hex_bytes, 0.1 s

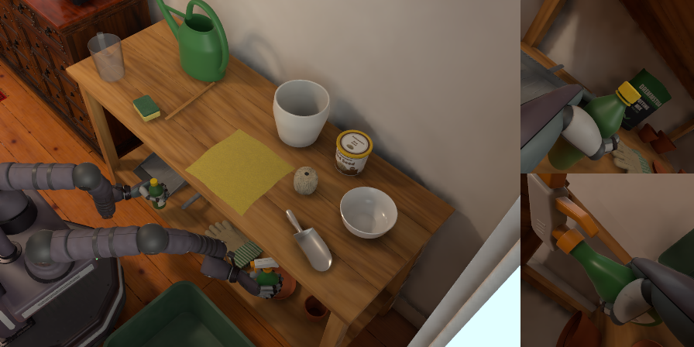R 108 1666 835, 93 14 33, 34 -2 -94, 0, tips 16 44 135, 20 60 138, 4 56 138, -12 68 136, -28 81 121. L -363 1721 1226, 90 15 -41, -42 2 -91, 6, tips 15 -24 138, 21 -49 140, 4 -42 137, -12 -46 133, -29 -67 120. Camera 2106, 2 79 62, 100 -2 0

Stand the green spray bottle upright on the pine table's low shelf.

70984888581F7F380DFFF800800800800800800800800800800800800800800800781779844800800800FFF800800800800800800800800800800800800800800800
